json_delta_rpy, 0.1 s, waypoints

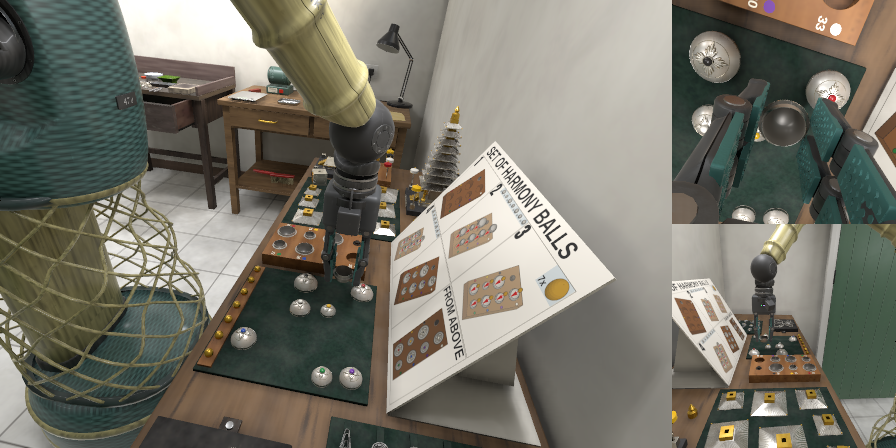R 705 -250 78, 0 -1 -100, 100 -5 0, 33. Camera 705 -696 429, -4 86 -52, 99 10 8

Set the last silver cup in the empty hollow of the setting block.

{"arm": {"position": {"x": 14.3, "y": 85.7, "z": -8.8}, "rotation": {"roll": 0.3, "pitch": -0.3, "yaw": -0.4}, "grip": 0.25}}
